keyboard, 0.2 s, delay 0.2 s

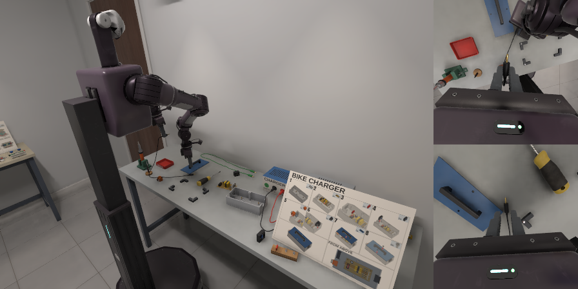R -233 724 1340, 5 100 1, 12 0 -99, 20. L -371 511 1349, 15 99 0, 46 -7 -89, 12. Base. Camera 1586, -4 41 91, 100 9 0

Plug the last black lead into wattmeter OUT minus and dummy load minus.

R> d1 f21 s1 L> x12
